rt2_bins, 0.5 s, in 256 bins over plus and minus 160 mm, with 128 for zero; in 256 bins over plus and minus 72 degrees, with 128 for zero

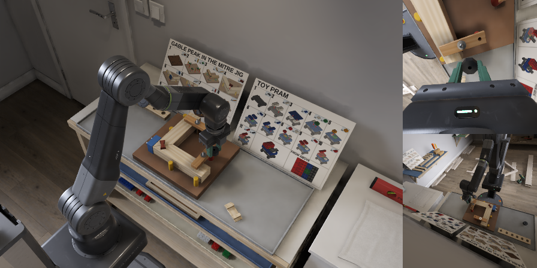R 536 -148 161, 0 -1 -100, 97 -23 0, 34. Base. Camera -173 -611 1226, 53 39 -75, 59 -80 0

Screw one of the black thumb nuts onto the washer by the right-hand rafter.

0 122 158 127 128 128 160 255 128 128 128
